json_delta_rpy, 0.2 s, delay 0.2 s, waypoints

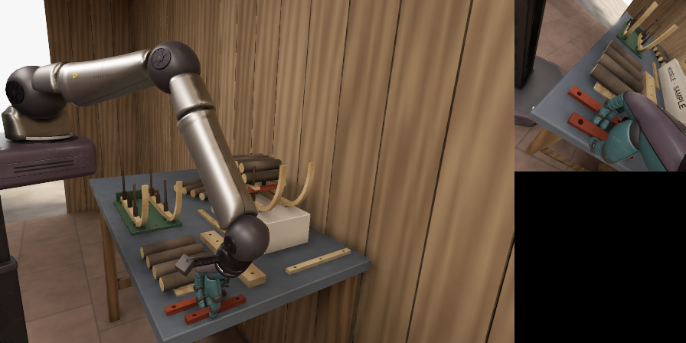R 203 -416 17, -1 0 -100, 30 95 0, 19, tips 15 30 124, 24 64 125, 6 64 125, -10 40 66, -21 39 59. Base. Camera -191 -846 465, 76 61 -24, 63 -77 4

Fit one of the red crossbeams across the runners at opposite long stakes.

{"arm": {"position": {"x": 0.1, "y": 0.1, "z": -4.3}, "rotation": {"roll": 0.1, "pitch": -0.5, "yaw": 0.0}, "grip": 0.24, "thumb": {"thumb_x": 0.0, "thumb_y": -2.3, "thumb_z": 0.7}, "index": {"index_x": 0.0, "index_y": 1.3, "index_z": 0.0}, "middle": {"middle_x": 0.0, "middle_y": 1.1, "middle_z": 0.0}, "ring": {"ring_x": 0.0, "ring_y": 0.0, "ring_z": -0.2}, "little": {"little_x": -0.5, "little_y": 1.0, "little_z": -0.1}}}
